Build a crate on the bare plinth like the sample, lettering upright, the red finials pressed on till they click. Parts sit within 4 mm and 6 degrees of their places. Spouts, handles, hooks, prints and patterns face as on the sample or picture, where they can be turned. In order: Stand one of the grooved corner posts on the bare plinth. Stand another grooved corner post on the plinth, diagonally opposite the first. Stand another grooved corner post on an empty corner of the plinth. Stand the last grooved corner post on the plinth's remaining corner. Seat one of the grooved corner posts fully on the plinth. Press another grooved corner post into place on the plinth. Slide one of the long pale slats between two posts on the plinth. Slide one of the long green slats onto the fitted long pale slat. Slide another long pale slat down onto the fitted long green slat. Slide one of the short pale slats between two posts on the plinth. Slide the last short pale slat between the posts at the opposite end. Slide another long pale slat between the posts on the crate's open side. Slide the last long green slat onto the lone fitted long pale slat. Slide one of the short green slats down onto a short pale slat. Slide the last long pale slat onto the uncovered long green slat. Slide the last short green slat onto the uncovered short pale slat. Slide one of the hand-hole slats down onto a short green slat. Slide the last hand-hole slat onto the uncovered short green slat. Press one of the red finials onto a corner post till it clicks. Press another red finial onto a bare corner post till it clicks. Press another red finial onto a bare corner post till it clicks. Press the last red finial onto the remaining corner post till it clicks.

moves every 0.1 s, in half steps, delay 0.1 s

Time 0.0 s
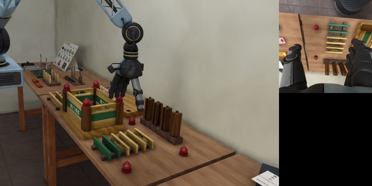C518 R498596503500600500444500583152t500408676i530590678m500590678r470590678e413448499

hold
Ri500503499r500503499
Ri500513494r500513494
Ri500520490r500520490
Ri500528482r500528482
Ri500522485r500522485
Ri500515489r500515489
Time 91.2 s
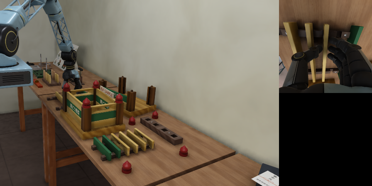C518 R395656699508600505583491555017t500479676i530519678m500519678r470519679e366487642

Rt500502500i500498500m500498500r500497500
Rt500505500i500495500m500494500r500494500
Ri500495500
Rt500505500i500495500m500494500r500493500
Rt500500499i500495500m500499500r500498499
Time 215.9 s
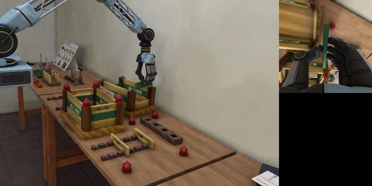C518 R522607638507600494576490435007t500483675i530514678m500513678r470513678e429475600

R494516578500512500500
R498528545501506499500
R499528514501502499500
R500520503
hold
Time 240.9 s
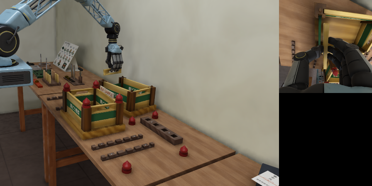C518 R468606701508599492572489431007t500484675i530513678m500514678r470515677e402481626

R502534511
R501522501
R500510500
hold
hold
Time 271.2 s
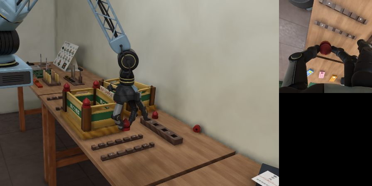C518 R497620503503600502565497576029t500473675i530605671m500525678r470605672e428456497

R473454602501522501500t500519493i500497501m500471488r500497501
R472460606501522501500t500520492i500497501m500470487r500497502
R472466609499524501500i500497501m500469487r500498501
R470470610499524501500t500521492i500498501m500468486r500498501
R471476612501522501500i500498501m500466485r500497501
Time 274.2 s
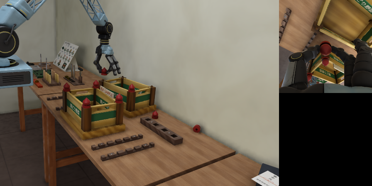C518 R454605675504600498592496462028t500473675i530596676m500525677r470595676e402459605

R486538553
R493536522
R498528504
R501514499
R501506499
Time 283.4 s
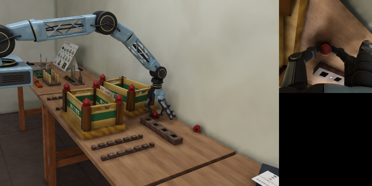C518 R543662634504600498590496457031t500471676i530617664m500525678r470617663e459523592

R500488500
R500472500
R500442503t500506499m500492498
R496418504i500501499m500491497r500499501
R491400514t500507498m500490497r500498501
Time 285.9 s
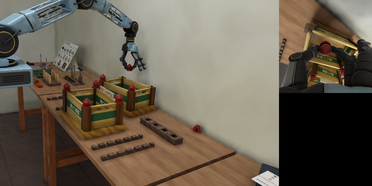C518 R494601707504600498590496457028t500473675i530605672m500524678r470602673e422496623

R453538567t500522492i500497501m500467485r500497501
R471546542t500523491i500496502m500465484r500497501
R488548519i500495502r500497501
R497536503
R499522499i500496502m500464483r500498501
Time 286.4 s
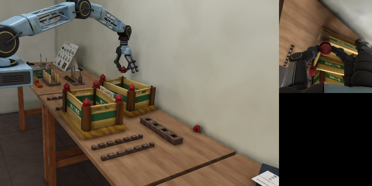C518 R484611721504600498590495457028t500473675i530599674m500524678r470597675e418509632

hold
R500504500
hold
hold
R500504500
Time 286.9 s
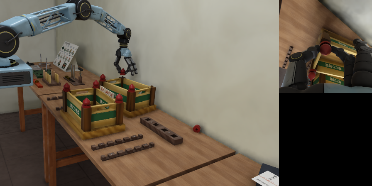C518 R484614721504600498590496457028t500473675i530595676m500524678r470595676e418510632

R499512501
R499522501
R499528501
R500528500
R500528500
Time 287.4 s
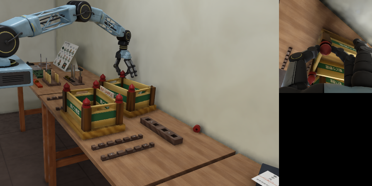C518 R484619722504600498590496457028t500473675i530595676m500524678r470595676e418512633

R500526500e510514499
R501532499
R501532499
R499530499
hold
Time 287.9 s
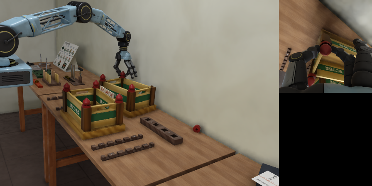C518 R484620722504600499590496457027t500473675i530595676m500524677r470595676e419514633

hold
R499516499
R499504499t500517494m500472489
R500502500t500506498m500490497
Rt500499500m500500501
Rm500501500
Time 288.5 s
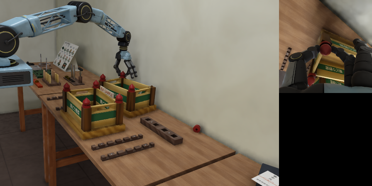C518 R484620722504600498590496457029t500472675i530595676m500525677r470595676e419513632

hold
Rt500499500
Rt500497500m500502500
Rt500492500i500510495m500507500r500510495
Rt500487500i500517491m500513500r500519489
Ri500519489m500512500r500520488
Rt500494501i500516489m500506501r500518488
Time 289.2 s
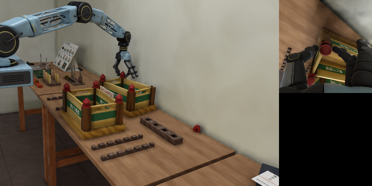C518 R484620722504600498590496457053t500461675i530610669m500537678r470611667e419514632

Ri500512491r500512491
R500498500i500510492m500499500r500508493
R499488499t500501500i500507494m500499500r500505496
R499472499
R500446497
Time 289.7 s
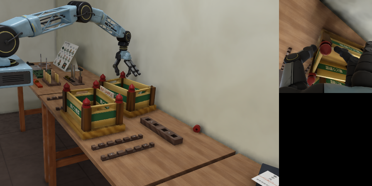C518 R484619722504600498590496457056t500459676i530623658m500538678r470624657e419513632

R505430490500498500500
R516436464499490501500
R528456435496482501500
R540480410491470502500
R543492402490458504500
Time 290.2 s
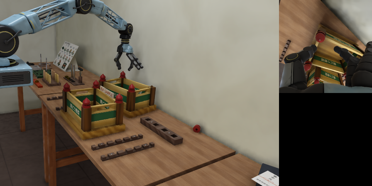C518 R488605713504600497594495465055t500459676i530624657m500538678r470625657e420501627

R548504398487450504500
R551508398486448502500
R549514399486446499500
R553516401487446498500
R553518401486446496500
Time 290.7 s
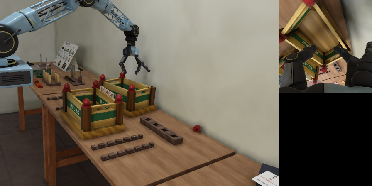C518 R500607687506599488599495510055t500459676i530624657m500538678r470625657e427491616

R558520403486448496500
R557522405488448495500
R560522405488448492500e525478456
R560522408489446491500
R561524410489446491500
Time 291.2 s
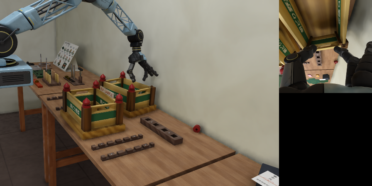C518 R515612661518597482583495555055t500459676i530624657m500538678r470625657e433485605

R564526410491448490500
R567524410492448488500
R568524412494448487500
R570526413495446488500
R571528415495446488500
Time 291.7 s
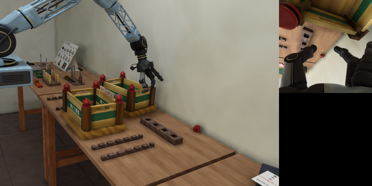C518 R534620636535593489543495590055t500459676i530624657m500538678r470625657e440480590

R574528415496448487500
R575530416498448486500
R578530419501448486500
R578530422504448486500
R578528425504450486500
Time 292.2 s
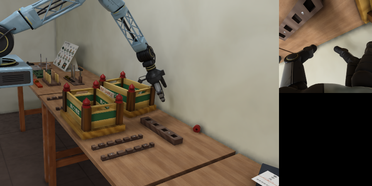C518 R551627618546589504501495600055t500459676i530624657m500538678r470625657e448482577

R567526437503456489500e552536402
R558524451505464490500e548540403
R552520459505468490500e545544398
R549518459503470492500e544550385
R549518459505472493500e542562376
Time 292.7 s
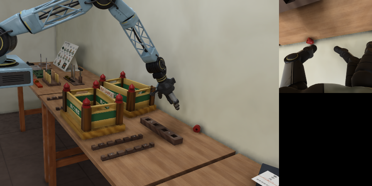C518 R567633604549584523466495594055t500459676i530624657m500538678r470625657e461491552

R549520462506472495500e538574369
R547520463506472495500e532586369
R550518463507472493500e527600368
R550520463507470493500e520616372
R550522463507470493500e513626386
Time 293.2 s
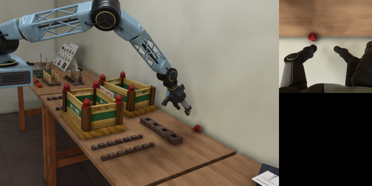C518 R579638594545581537443494582055t500459676i530624657m500538678r470625657e470510521

R550526463507470493500e506628408
R550530463507470493500e505634434
R551534464507470493500e505632463
R550538466507470493500e503624492
R541538474507472493500e501614510
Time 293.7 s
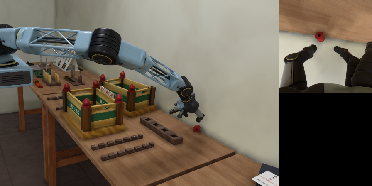C518 R592645585537577553423493563055t500459676i530624657m500538678r470625657e472542501

R528542480506476495500e503606524
R516534488503486497500
R507524496
R500510503
hold
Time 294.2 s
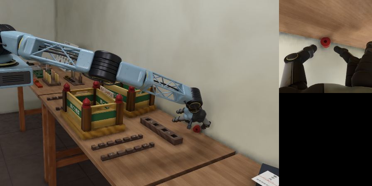C518 R597654582530574560414493551055t500459676i530624657m500538678r470625657e473563506

hold
hold
hold
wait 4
R502508509
R506516516
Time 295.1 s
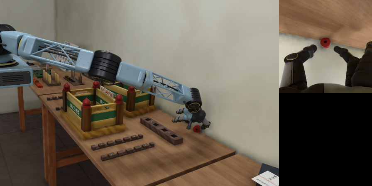C518 R597654582531574560415494552055t500459676i530624657m500538678r470625657e472563505

R509526525
R511530525
R513532526
R514528525
R509522519
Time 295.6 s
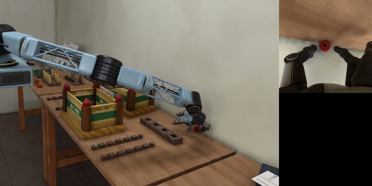C518 R599660587530574560415493551055t500459676i530624657m500538678r470625657e473570516

R505514512
R503506506
hold
hold
Rt500502500m500498500
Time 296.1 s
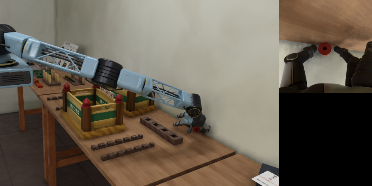C518 R600663590530574560415494552055t500459676i530624657m500538678r470625657e473574522

Rt500505500m500495500
Rt500508500m500491500
Rt500511500m500489500
Rt500508500m500493500
Rt500507499i500498502m500490498r500499501
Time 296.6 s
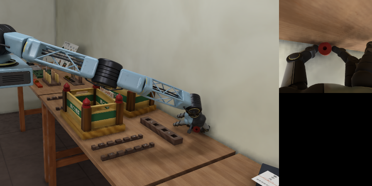C518 R601663590531574560415494552038t500468676i530624657m500529678r470625657e473574522

R500500500t500514496i500493506m500478492r500496504
Rt500522492m500465485r500492507
Rt500523491i500492506m500465485r500491507
Rt500524491i500492506r500492506
Rt500523492i500492506m500467486r500492506
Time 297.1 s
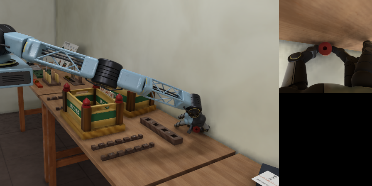C518 R601663590531574560415494552031t500471675i530616664m500525677r470616664e473574522

Rt500522492i500492505r500492505
Ri500492505m500468486r500492505
R500498500i500492505m500468487r500493504
R500488500i500492505r500492504
R499474496i500492504r500493504
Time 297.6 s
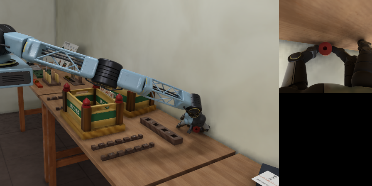C518 R601663590531574560415494552031t500471675i530605671m500525677r470605671e473574522

R487460477r500493504
R473454455501498501500t500521493r500494503
R459458427i500496502r500496501
R448470412501496501500
R443482403501494501500m500469487r500498500
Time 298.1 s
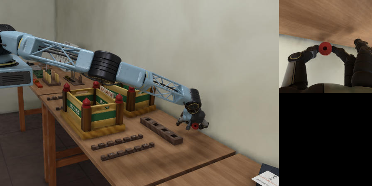C518 R595654580530574560415493552031t500471675i530597675m500525677r470596676e472563505

R441488402501492504500
R441492402501492504500e460486399
R441496402501492504500e457494404
R440498401
R443500401500494503500
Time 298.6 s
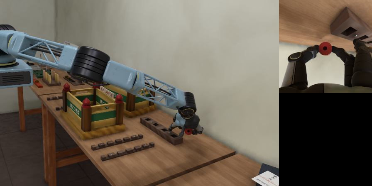C518 R579652555526574562412491547031t500471675i530595677m500526677r470594676e463556477

R443504403500492503500
R444510405501492504500
R445518409501494504500
R451524415501494501500
R462530437501496501500
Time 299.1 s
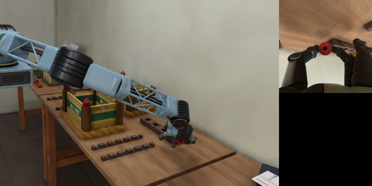C518 R565655531521575563410489543031t500471675i530595677m500526677r470594676e451555457

R478534461500496503500
R491534484
R497530497
R500524500
R500516500t500516495m500476491
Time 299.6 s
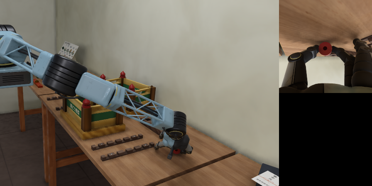C518 R560663523519575564409488541031t500471675i530595677m500526677r470594676e446561452

R500510500t500505499m500492498
Rt500499500m500500501
Rm500500499
Rt500498500m500499499
Rt500498500m500499499
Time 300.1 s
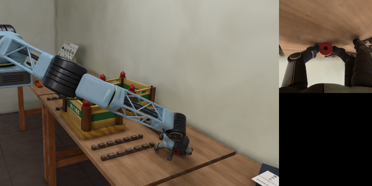C518 R561664523519575564409489541035t500471675i530595676m500529678r470594676e446562453

Rt500495501i500504498m500502500r500504498
Rt500492501i500510495m500505500r500512494
Rt500490501i500521487m500505500r500516491
Rt500489501i500519488m500504500r500521488
Rt500489502i500517488m500501500r500515491
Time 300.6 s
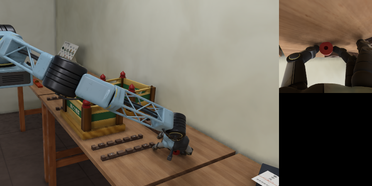C518 R560664523519575564409489541042t500468674i530608669m500533678r470606670e446562453

Rt500489502i500512491r500511492
R500506500t500490502r500508494
Rt500490502i500504496
Rt500490502
Ri500501499
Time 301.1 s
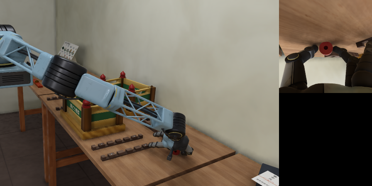C518 R560664523520575564409489541047t500464675i530623658m500534678r470624658e446562453

Rt500491502r500501499
Rt500489502m500502500
R500502503494498503500t500489502
R498498504486496505500t500489502
R500496508474494510500
R501496510464492514500
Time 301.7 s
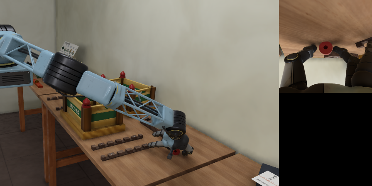C518 R560663524518578560409490540055t500458677i530625657m500536678r470625657e448558454

R504496513455490516500t500497500
R504496513452490519500t500499500
R504496513449490519500t500501499e562440614
R504494513449490519500t500504499e555456618
R502496514451490517500t500507499e553464627
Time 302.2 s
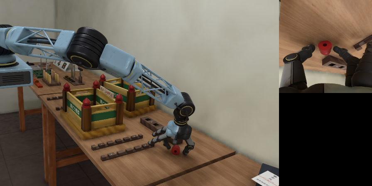C518 R560662525503595530407492536059t500453677i530625657m500536678r470625657e462540475

R505496514451490517500t500507499e549480636
R503498516448490517500e542498637
R504500513448490517500
R502502511450490516500
R502504509452490516500
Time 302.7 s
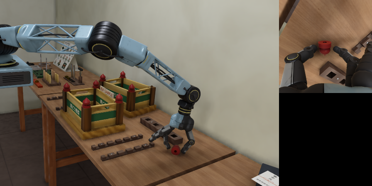C518 R561662527487598488405492531052t500461676i530624657m500536678r470625657e473537506

R502504509457492515500
R503504506463492512500
R501502504470494508500
R500502503478496506500
hold
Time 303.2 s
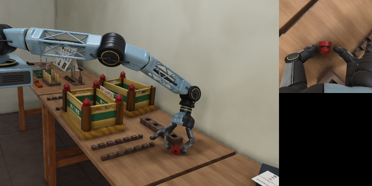C518 R561662528479587456404490527051t500461676i530624657m500536678r470625657e477550531

hold
hold
hold
R500502500
R500502497t500501500m500499500
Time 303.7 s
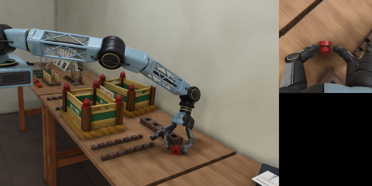C518 R561662529478585452404490527051t500461676i530624657m500536678r470625657e476553535

Rt500505500m500495500
Rt500508500m500492500
R499502499t500511500m500489500
Rt500511500m500489500
Rt500501500m500497500
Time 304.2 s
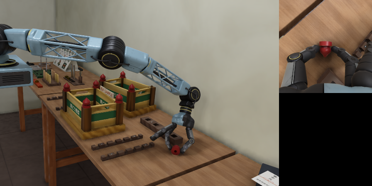C518 R562662528478585452404490527035t500469676i530624657m500527678r470625657e476553535

Rt500507498i500496504m500488496r500495504
Rt500515494i500493506m500475489r500493506
Rt500519493i500493506m500470487r500493506
Ri500492506m500474489r500492506
Rt500512496i500492506m500483494r500492506
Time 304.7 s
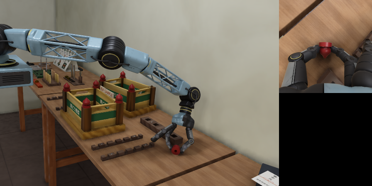C518 R561662528478585452404490527028t500472675i530618663m500523677r470618662e476553535

Rt500508497i500492506m500488496r500492506
Rt500508498i500492505r500492505
R500496500i500492505r500492505
R500486500t500510497i500493505m500485495r500492505
R498474504t500513496i500492504m500482494r500492505
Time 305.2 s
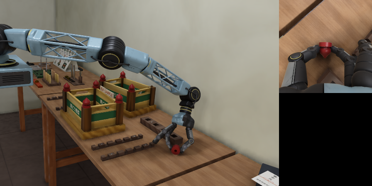C518 R561662528478585452404490527029t500471675i530606671m500524677r470607670e476553535

R494460524501500499500t500509497i500495503m500487496r500492505
R490452552507502496500i500500499r500494503
R485446578516502494500i500498501
R479448594524500494500r500499500e493418477
R478452598532500490500t500511496i500496502m500483494r500498500e492418461
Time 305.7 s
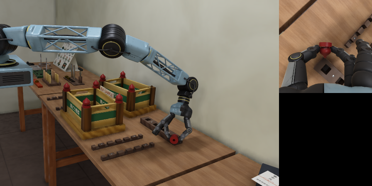C518 R559651540480589458404492527029t500472675i530601674m500524677r470598675e476540534

R479456599536502489500t500514496m500480493r500498501e488424454
R478456601539502489500t500516495m500476491r500497501
R478456601540500491500t500518494i500498500m500473489
R478458601540500491500t500520492m500469486
R478460601540502491500t500521492i500498501m500468486
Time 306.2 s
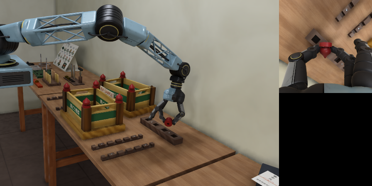C518 R554641567489599487403493524028t500472675i530596676m500524677r470594676e473521525

R478462601540502488500e487468450
R479462602540500488500i500499501
R479462599540500491500
R479464602540500491500
R479464602542500489500
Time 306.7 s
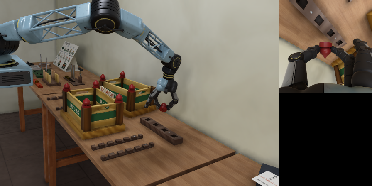C518 R548631596500597522403495522028t500473675i530595676m500524677r470594676e470512513

R479464602540502488500
R479464599539502489500
R479466602540500491500e502530466
R479468602542500489500e505544463
R479470602542500489500
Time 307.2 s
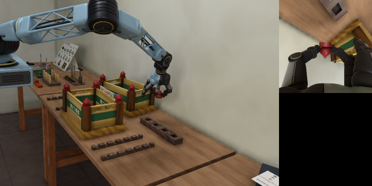C518 R543622621508586550402496522028t500473675i530595676m500524677r470594676e469513508

R479470602542500489500
R479470605540500491500
R480472604539502489500
R480474604539502489500
R479480602533500492500
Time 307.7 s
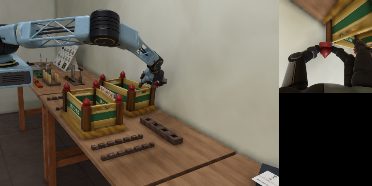C518 R538614651516562577402499522028t500473675i530595676m500524677r470594676e472528505

R484488593524500494500
R488504567514500495500t500519493i500499500m500471488
R494522538509502498500t500520493m500470487
R498526513t500521492m500468486
R501520501t500516494i500499500m500475490r500499501
